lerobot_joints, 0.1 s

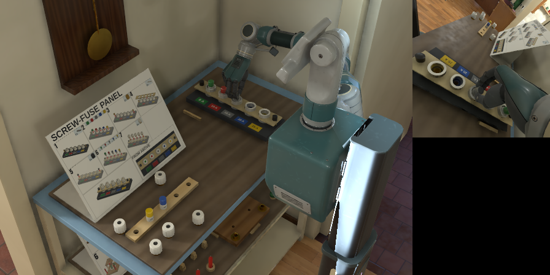R joints 71 61 -79 61 122 -83 -97, 534 -375 92, 0 1 -100, -1 100 1, 14, tips 15 33 124, 24 61 125, 6 62 125, -10 43 56, -22 42 51. Torso joints 679. Base. Camera -354 931 1309, 46 -58 -67, -79 -62 0
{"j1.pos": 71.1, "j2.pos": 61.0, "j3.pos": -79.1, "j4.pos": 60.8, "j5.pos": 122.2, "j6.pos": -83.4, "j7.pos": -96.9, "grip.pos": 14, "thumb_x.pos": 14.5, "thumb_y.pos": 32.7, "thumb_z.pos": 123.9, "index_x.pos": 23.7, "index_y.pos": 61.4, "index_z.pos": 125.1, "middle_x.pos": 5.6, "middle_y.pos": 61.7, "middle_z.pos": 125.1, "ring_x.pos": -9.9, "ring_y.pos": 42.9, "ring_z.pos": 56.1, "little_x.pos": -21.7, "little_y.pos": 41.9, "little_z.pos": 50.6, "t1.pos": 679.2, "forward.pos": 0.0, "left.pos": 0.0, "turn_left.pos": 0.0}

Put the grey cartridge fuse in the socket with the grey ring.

{"j1.pos": 71.1, "j2.pos": 61.0, "j3.pos": -79.1, "j4.pos": 60.8, "j5.pos": 122.2, "j6.pos": -83.4, "j7.pos": -96.9, "grip.pos": 17, "thumb_x.pos": 14.7, "thumb_y.pos": 31.2, "thumb_z.pos": 124.1, "index_x.pos": 23.8, "index_y.pos": 63.1, "index_z.pos": 125.2, "middle_x.pos": 5.7, "middle_y.pos": 63.3, "middle_z.pos": 125.1, "ring_x.pos": -10.2, "ring_y.pos": 42.4, "ring_z.pos": 55.8, "little_x.pos": -21.3, "little_y.pos": 41.9, "little_z.pos": 50.5, "t1.pos": 679.2, "forward.pos": 0.0, "left.pos": 0.0, "turn_left.pos": 0.0}
